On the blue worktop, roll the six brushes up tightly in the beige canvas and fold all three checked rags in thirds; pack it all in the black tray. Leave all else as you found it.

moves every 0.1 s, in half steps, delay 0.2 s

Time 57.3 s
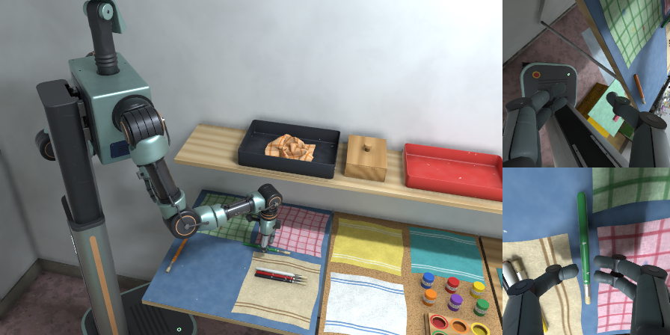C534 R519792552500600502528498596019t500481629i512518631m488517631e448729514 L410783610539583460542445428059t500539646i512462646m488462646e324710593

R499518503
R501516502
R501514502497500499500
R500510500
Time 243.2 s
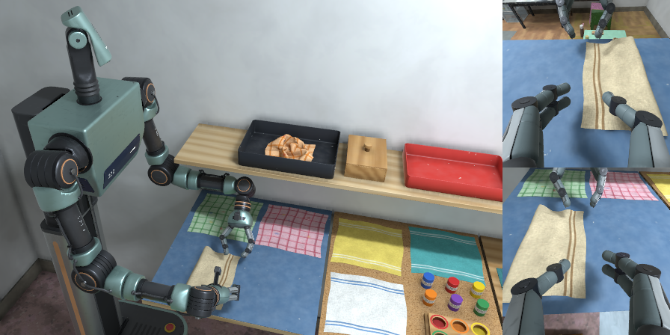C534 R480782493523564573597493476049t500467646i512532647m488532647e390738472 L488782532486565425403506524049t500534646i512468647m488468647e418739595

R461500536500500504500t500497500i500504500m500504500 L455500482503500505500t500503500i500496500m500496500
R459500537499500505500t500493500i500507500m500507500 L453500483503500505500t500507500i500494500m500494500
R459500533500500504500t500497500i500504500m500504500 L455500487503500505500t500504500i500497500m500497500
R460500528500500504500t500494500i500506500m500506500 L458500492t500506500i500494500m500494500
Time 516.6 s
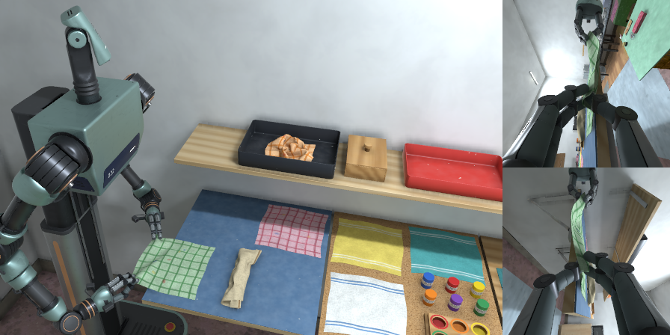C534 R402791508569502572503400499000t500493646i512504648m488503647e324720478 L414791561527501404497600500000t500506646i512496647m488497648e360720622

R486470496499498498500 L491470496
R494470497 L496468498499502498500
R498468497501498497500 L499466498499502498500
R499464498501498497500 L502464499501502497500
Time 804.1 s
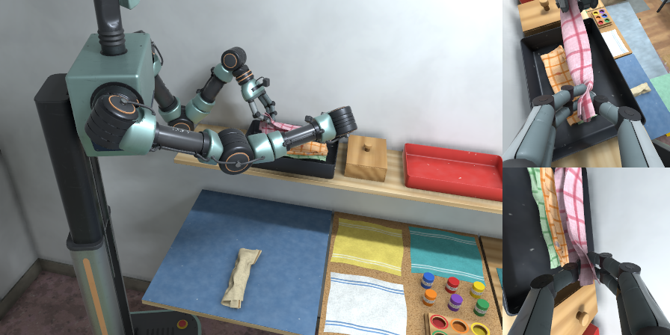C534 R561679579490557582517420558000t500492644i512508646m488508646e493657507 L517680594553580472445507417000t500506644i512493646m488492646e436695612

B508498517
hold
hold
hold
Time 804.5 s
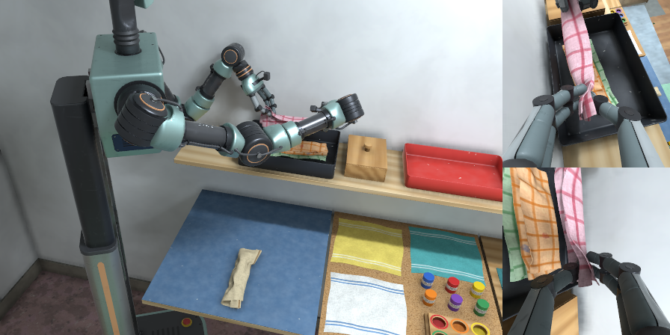C534 R563679592483557580512420559000t500492644i512508646m488508646e499657513 L518680603555580476452507412000t500506644i512493646m488492646e435695614

hold
hold
hold
hold
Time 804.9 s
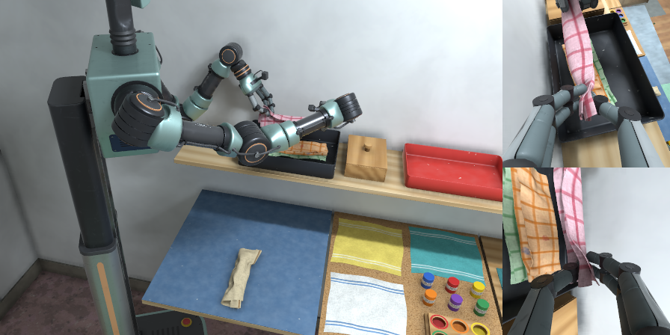C534 R562678591484557580512420559000t500492644i512508646m488508646e499657512 L517680603555580476452507412000t500506644i512493646m488492646e435695614

hold
hold
hold
hold
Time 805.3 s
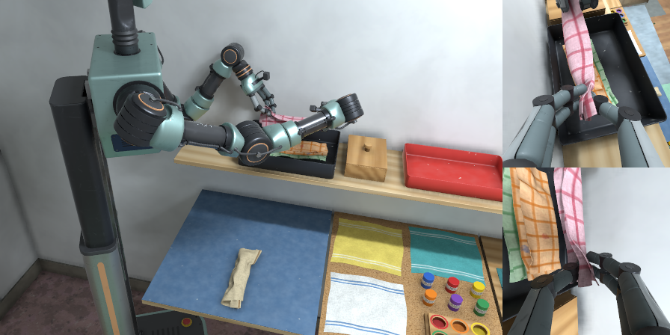C534 R562679591484557580512420559000t500492644i512508646m488508646e499657512 L517680603555580476452507412000t500506644i512493646m488492646e435695614

R499500498 L500500500
R501506502 L501506502502500499500
R500512504502500499500 L500512504504500500500
R498514508503500498500 L499516505504500500500
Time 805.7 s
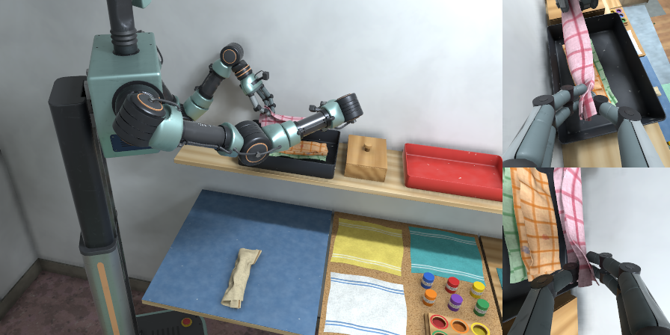C534 R562679591483557580512420559000t500492644i512508646m488508646e499656512 L517680603555580476452507412000t500506644i512493646m488492646e435696614

R497514506504500500500 L498518504504500500500
R499516505 L498518504506500499500
R499518503503502498500 L499520503505500497500
R499520503505502497500 L499522503505500497500
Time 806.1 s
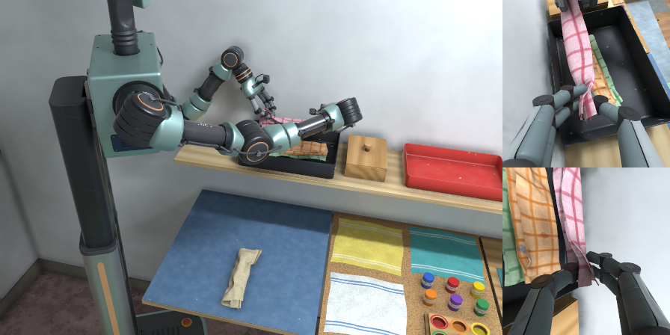C534 R563683593483555582512419557000t500492644i512508646m488508646e500656512 L518684605556580479452510413000t500506644i512493646m488492646e432697612

R498524504506500499500 L499522503505500497500
R498522504504500500500 L499522503
R497522499 L498522501503500498500
R496518498502500499500 L497520499
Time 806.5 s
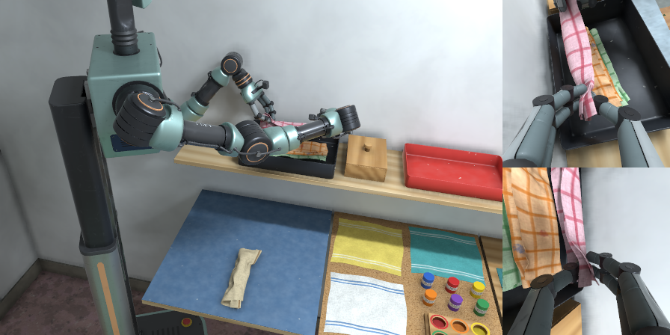C534 R563688595484552584511417554000t500492644i512508646m488508646e500656512 L518689606557580482452514413000t500506644i512493646m488492646e428699610

R496512493 L496514493503500498500
R495512487498500501500 L496514489
R494512485 L495512487
R493512483497500499500 L493512483502500499500
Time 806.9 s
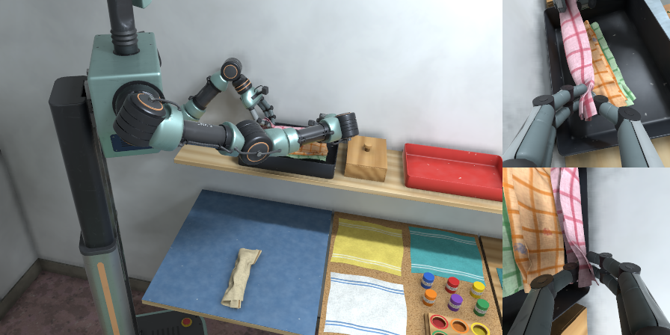C534 R563692595484552584511416554000t500492644i512508646m488508646e500657512 L518694606558580483452517414000t500506644i512493646m488492646e425700606

R492512482497500499500 L493512481502500496500
R491510480 L493512481
R491508480498500501500 L492512479501500497500
R492508482497500502500 L492510479502500496500
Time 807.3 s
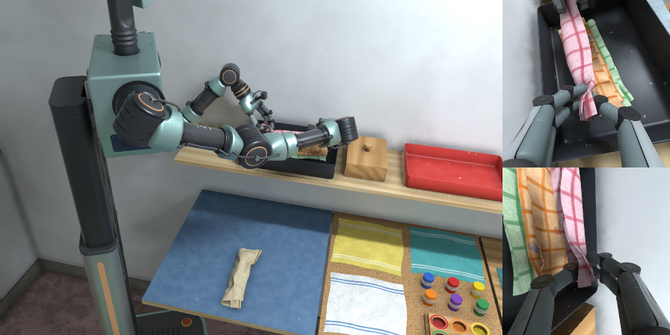C534 R563695591484553583511417555000t500492644i512508646m488508646e498661510 L517697602559579484453518414000t500506644i512493646m488492646e422701598

R492508482 L493510481
R493508483497500499500 L494508482502500499500
R495508484 L494506485
R495506487 L496504489
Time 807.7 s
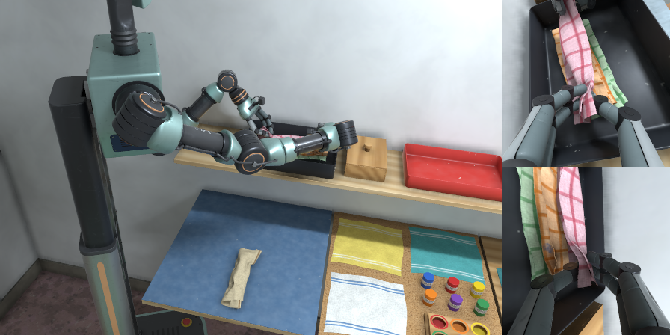C534 R561698587484555582512419557000t500492644i512508646m488508646e497664509 L516700598561578485453520414000t500506644i512493646m488492646e419702587

R495502491 L496504493
R495500496 L497502495
R496498498
hold
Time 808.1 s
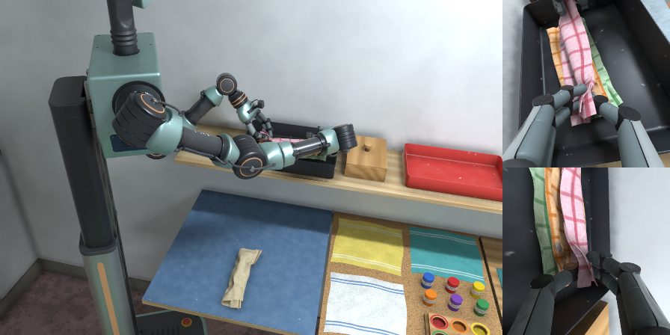C534 R561699585484555582512419557000t500492644i512508646m488508646e496666508 L516701596561578485453520414000t500506644i512493646m488492646e419701583

hold
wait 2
L497498499
R497496502
hold
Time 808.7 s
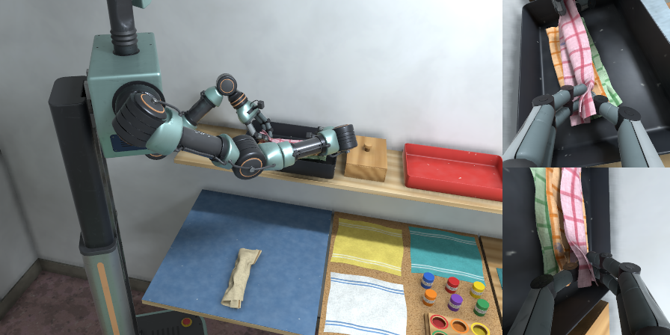C534 R561699585484556582512419557000t500492644i512508646m488508646e496666508 L516701596561578485453520414000t500506644i512493646m488492646e419701583

hold
R496498498
hold
R497500495 L498500497500502500500
R495502491498502501500 L496502493500506500500
R493504488 L496502493498508501500
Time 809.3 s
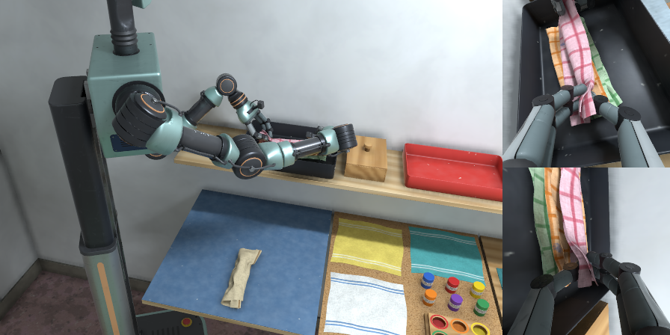C534 R561699586484555582512419557000t500492644i512508646m488508646e496666508 L516701596561578485453520414000t500506644i512493646m488492646e419701583

R493504488498502501500 L496504493498510501500
R496504489497502499500 L498504492498510501500
R494506490496502500500 L498506492498508501500
R494506490 L496506493498506501500
